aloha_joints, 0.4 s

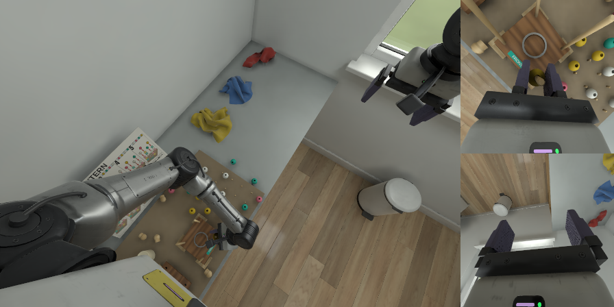R joints 97 23 -86 75 95 -98 53, 611 -110 1448, 0 0 -100, 0 100 0, 94. L joints 40 9 -114 85 67 -94 44, 163 75 934, -43 52 -74, 77 64 0, 27. Torso joints 745. Base. Camera 207 32 1789, 31 21 -93, 56 -83 0
[0.692, 0.163, -1.984, 1.485, 1.174, -1.638, 0.762, 0.29, 1.700, 0.394, -1.501, 1.316, 1.657, -1.716, 0.932, 1.00, 0.745, 0.000, 0.000, 0.000]

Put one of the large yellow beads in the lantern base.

[0.622, 0.107, -1.995, 1.268, 1.134, -1.553, 0.646, 0.43, 1.700, 0.394, -1.501, 1.316, 1.657, -1.716, 0.932, 1.00, 0.745, 0.000, 0.000, 0.000]
